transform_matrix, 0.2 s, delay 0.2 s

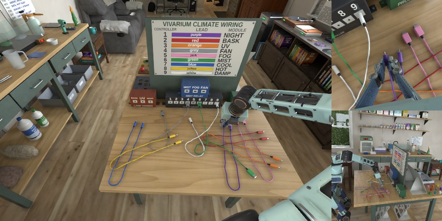R 559 -145 41, 37 -5 -93, -16 -99 -1, 12. Base. Camera 2 138 669, 72 3 -70, 4 -100 0
matrix: 0.916 -0.160 0.368 0.559 -0.152 -0.987 -0.051 -0.145 0.372 -0.009 -0.928 0.041; gripper: 0.012
base: 0.000 0.000 0.000

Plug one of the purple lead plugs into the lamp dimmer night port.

matrix: 0.921 -0.137 0.365 0.518 -0.130 -0.990 -0.044 -0.089 0.367 -0.007 -0.930 0.098; gripper: 0.000
